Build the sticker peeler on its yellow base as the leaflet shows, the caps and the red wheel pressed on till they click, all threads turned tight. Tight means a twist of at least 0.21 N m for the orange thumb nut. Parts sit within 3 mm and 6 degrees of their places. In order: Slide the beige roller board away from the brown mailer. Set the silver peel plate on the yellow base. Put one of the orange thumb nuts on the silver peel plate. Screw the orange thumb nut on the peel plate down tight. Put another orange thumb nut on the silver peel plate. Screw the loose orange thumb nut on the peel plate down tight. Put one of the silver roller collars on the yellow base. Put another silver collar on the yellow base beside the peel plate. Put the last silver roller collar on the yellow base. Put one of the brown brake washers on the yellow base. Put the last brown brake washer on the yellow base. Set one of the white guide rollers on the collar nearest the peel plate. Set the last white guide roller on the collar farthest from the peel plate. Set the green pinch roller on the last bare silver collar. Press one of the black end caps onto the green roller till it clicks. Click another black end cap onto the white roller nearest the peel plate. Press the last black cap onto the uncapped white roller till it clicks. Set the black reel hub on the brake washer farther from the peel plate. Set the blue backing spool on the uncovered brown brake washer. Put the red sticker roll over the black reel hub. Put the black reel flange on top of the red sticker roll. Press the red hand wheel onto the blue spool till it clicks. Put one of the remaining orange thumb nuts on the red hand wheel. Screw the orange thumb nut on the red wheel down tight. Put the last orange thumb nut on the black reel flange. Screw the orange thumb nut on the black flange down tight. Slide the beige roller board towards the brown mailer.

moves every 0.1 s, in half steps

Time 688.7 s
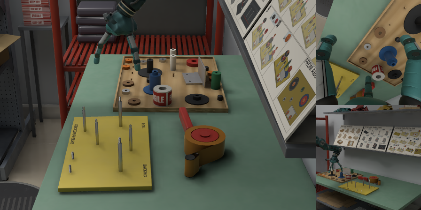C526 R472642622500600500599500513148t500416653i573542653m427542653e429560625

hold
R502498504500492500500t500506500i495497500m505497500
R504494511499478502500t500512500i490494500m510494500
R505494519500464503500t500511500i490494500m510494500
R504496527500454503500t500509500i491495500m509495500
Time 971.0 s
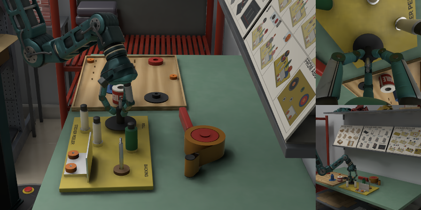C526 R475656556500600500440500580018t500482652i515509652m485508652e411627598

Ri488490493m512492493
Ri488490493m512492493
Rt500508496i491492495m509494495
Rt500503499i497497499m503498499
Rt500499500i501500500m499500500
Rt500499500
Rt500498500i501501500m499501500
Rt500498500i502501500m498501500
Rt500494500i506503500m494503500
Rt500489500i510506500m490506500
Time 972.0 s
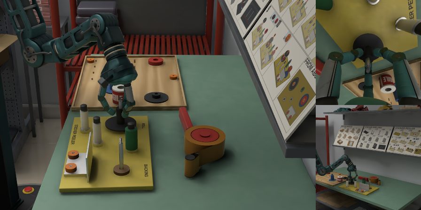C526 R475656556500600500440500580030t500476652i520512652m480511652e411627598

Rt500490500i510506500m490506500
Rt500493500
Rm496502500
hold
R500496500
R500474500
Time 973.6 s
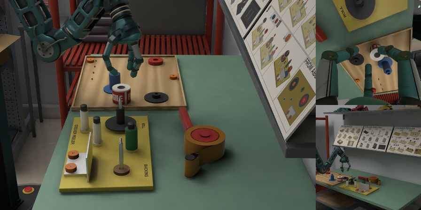C526 R477637589501600499431501572050t500467652i529517653m471517652e417626608

R480510607502488501500
R471516605502488501500
R467522602502488501500
R462532595502490501500
R460540584502490501500
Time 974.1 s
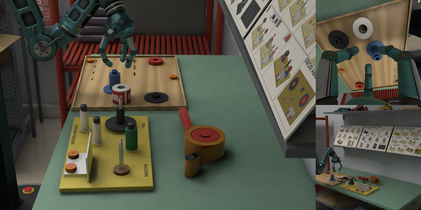C526 R470642616500600499424500564050t500467652i529517653m471517652e408628617

R468546559501492498500
R481544533501494498500
R491528514
R499512504
R502502501502500501500
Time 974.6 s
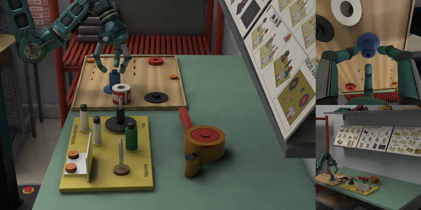C526 R465650625501600500421501561050t500467652i529517653m471517652e400630617

hold
hold
R500516500
R501534498
R500540497
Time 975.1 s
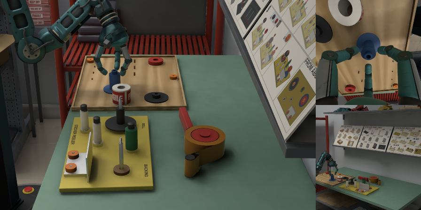C526 R465654625500600500421500561050t500467652i529517653m471517652e399631617

R498534499
R500520500
hold
hold
hold
Rt500504500i496497500m504498500
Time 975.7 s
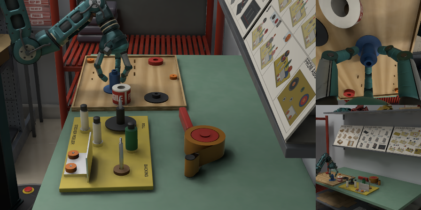C526 R465658625500600500421500561050t500467652i529517653m471517652e396631616

hold
Rt500504500i496497500m504498500
Rt500504500i495497500m504498500
Rt500504500m504498500
Rt500504500i495497500m504498500
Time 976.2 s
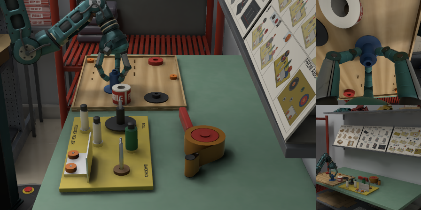C526 R465658625500600500421500561036t500474652i522513653m477513653e396631616

Rt500504500i499500500m501500500
Rt500505498i492496497m507496497
Rt500511495i485491492m515491492
Rt500515493i478488488m521488489
R500486500
R501458498
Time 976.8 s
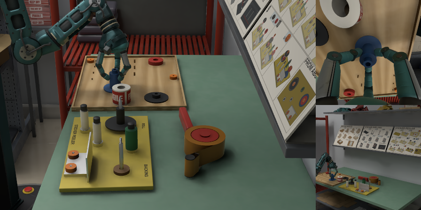C526 R465658625500600500421500561032t500476652i520512652m478512652e396631616

R513430487500502500500
R530414473500506500500
R545414454500510500500
R556426437500512500500
R559442421499512502500
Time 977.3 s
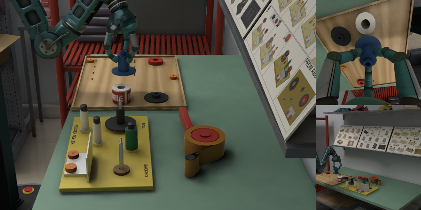C526 R473638616500600501425500566032t500476652i520512652m478512652e414627618

R558452413499514502500
R554460408500514500500
R549466401498514499500
R545472397498512499500
R539478395498512499500
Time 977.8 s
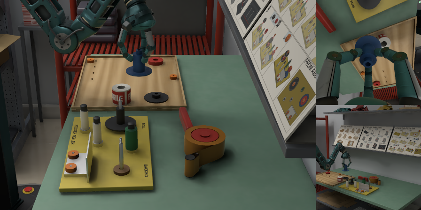C526 R488628589499600500434499575032t500476652i520512652m478512652e430619608

R531480391498514499500
R525482389498514499500
R519486387498514499500
R512488386498512499500i481489490
R507490387498512499500
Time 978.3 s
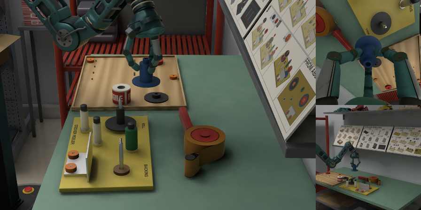C526 R493624560499600500443500582032t500476652i520512652m478512652e437612594

R502490386498512499500
R495492385501512498500
R489494386501512498500
R482496385498512499500
R477498389497512500500
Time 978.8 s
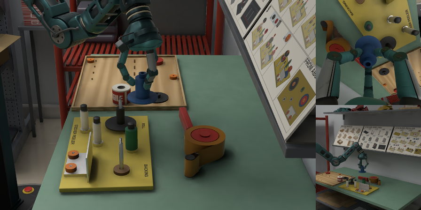C526 R490623530500600501452499588032t500476652i520512652m478512652e438604577

R471500389498512499500
R469500392498510499500
R463504393498510499500
R459506395498510499500
R464516414498508499500
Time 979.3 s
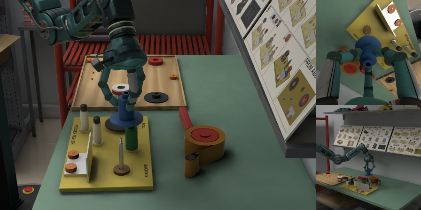C526 R482624505500600501460499592032t500476652i520512652m478512652e434597563

R476530450498506499500
R489532481
R497518497
hold
hold
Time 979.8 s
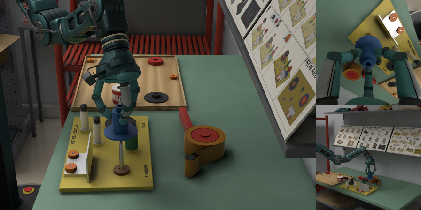C526 R479629498500600500462500593032t500476652i520512652m478512652e431596560

hold
R498510499
R500524497
R500540500
R500552500
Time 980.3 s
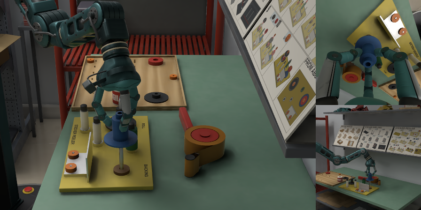C526 R479635498500600500462500593032t500476652i520512652m478512652e431598561

R499562502
R500566500
R500564500
R500560500
R500548500
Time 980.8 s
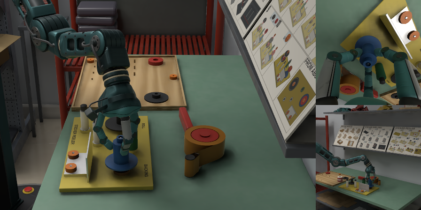C526 R479651498500600501462499593032t500476652i521512652m478512652e429602563

R500534500
R500518500
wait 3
Rt500507497i490495496m510494496
Rt500501500i499500500m501500500
Rt500499500i501500500m499500500
Rt500499500i501501500m499501500
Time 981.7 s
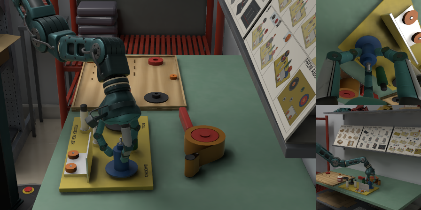C526 R479654498500600500462500593036t500474652i522513653m477513652e428602564

Rt500498500i501501500m499501500
Rt500498500i502501500m498501500
Rt500491500i508505500m493504500
Rt500486500i513507500m488507500
Rt500487500i512507500m489507500
Ri508505500
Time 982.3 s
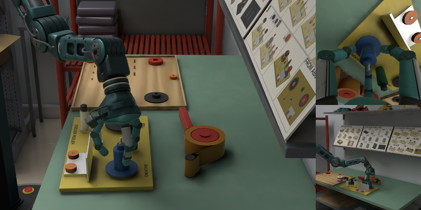C526 R479655498500600500462500593065t500459652i535520653m465520653e428602564

hold
Rt500499500
R500486500
R500460500
R502430501
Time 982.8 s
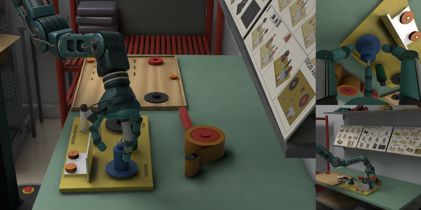C526 R479651498500600500462500593069t500457652i537521653m463521652e428602564

R504410508
R512418533500498500500
R523448570502496501500
R530480599500496503500
R532494610500496503500
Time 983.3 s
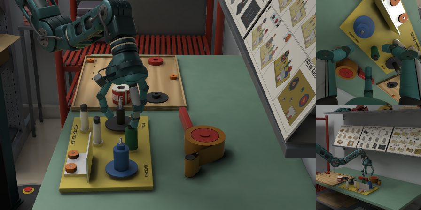C526 R484635513500600499460501592069t500457652i537521653m463521652e432604569

R527498612502494501500
R522500613
R514500609502496501500
R509502613502494501500
R503504613
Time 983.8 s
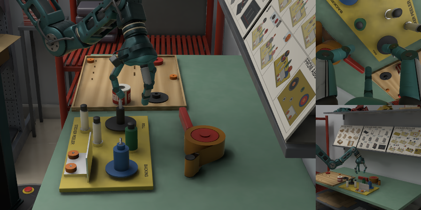C526 R488635542500600500456500590069t500457652i537522653m463521652e432612584

R499506615502494501500
R493508613502494501500
R488510611500494500500
R480512607500494500500
R474514608502494501500
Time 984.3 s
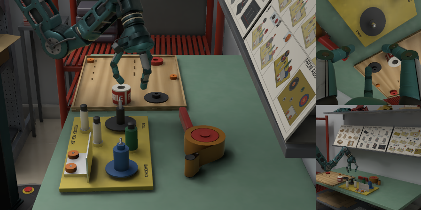C526 R485637571500600499452501587069t500457652i537522653m463521652e427620599

R468518606502494501500
R463524603502494501500
R458532597502494501500
R454540589502496501500
R461546571502496501500
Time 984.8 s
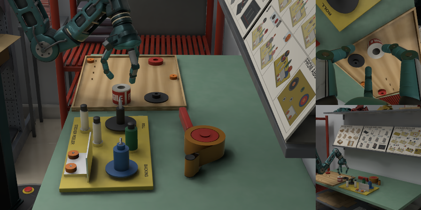C526 R475645596500600499448501585069t500457652i537522653m463521652e414627611

R474550545
R486540520
R495520506
hold
hold
R500500500
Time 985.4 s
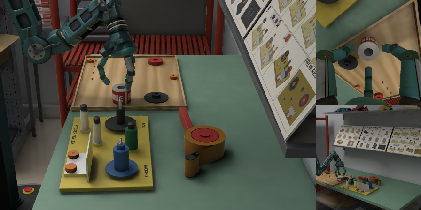C526 R472652600500600500447500585069t500457652i537522653m463521652e407629613

R500510500
R500528500
R498538499
R500538500
R500528500
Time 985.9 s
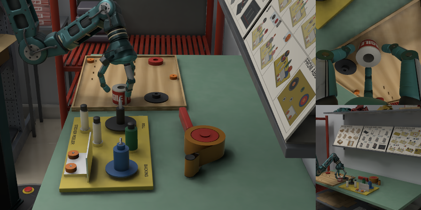C526 R472659600499600500447500585069t500457652i537522653m463521652e404630613

hold
hold
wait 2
Rt500502500i497499500m502499500
Rt500504500i496497500m504498500
Rt500504500m504498500
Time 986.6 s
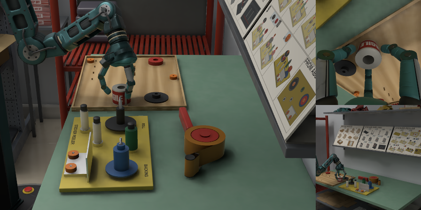C526 R472660600500600500447500585066t500459652i535520653m464521652e403630613

Rt500504500i495497500m504497500
Rt500504500i495497500m504497500
Rt500504500i495497500m504497500
Rt500504500i499500500m504497500
Ri495497499m504498499
Rt500509498i487492496m512493496
Rt500515495i479488491m519489492
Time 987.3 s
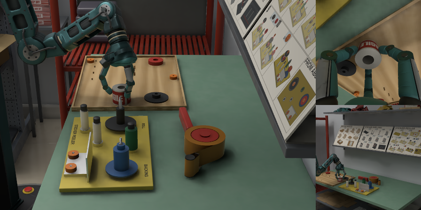C526 R472660600500600500447500585054t500464653i530517653m470518653e403630613

R500496500t500516494i478487490m521488491
R501472498i479488491
R502442494
R507414482
R509402466
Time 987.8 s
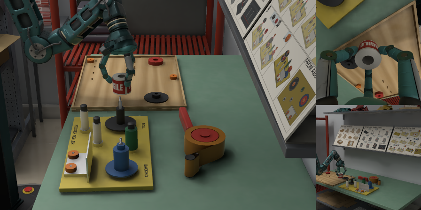C526 R473647598500600500447500585052t500465652i529517652m470517652e408629613

R514404444
R515416424
R514436406
R510452395500500500500
R504470390
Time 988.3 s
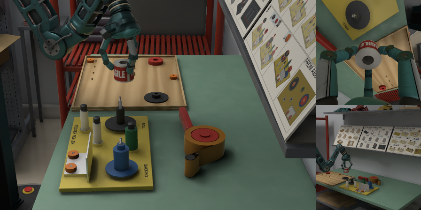C526 R476630576500600500447500585052t500465652i529517652m470517652e424622603

R498484388
R493510397
R491534416
R491552451
R495554483
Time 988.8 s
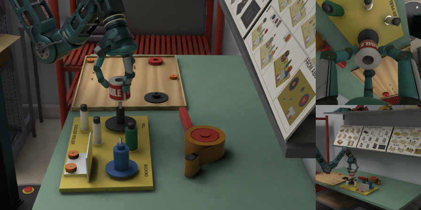C526 R474636555500600501447499585052t500465652i529517652m470517652e422621593

R499538502
hold
hold
hold
R502506501
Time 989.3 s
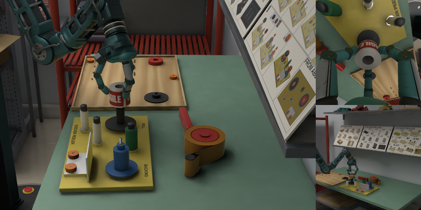C526 R474639556500600500447500585052t500465652i529517652m470517652e419623594

R500512503
R500516503
R500516500
R500516500
R500514500
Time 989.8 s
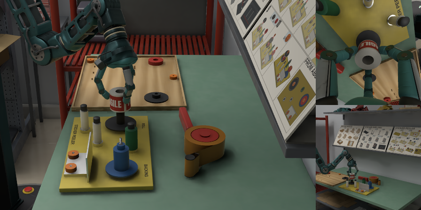C526 R475644556500600500447500585052t500465652i529517652m470517652e418624596

hold
hold
hold
hold
R498512499
R498526499
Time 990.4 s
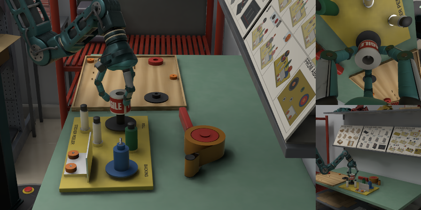C526 R475646556500600500447500585052t500465652i529517652m470517652e417624596

R499540502
R499544502
R500538500
R500528500
R500516500
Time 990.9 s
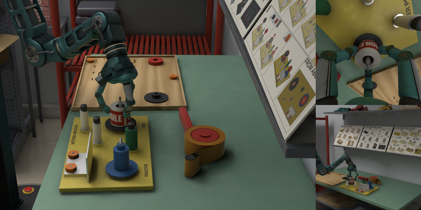C526 R475654556500600500447500585052t500465652i529517652m470517652e413626598

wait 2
Rt500512496i485490494m515491494
Rt500504499i495497499m505497499
Rt500499500i501500500m499500500
Rt500499500
Rt500499500i501501500m499501500
Rt500498500i502501500m498501500
Rt500495500i505503500m496503500
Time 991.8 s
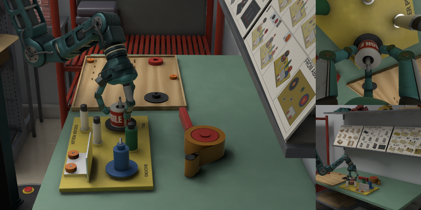C526 R475655556500600500447500585059t500462652i532519653m468519652e412626598

Rt500495500
Rt500497500
hold
R500496500
R500474500
R503450503
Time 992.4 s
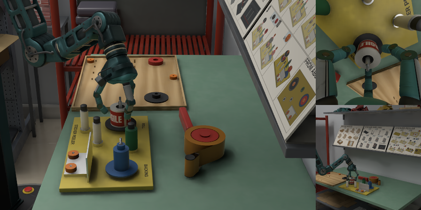C526 R474655556500600500447500585067t500458652i536521653m464521652e413626598

R514434514
R528436533
R544456556
R556480577
R559498589
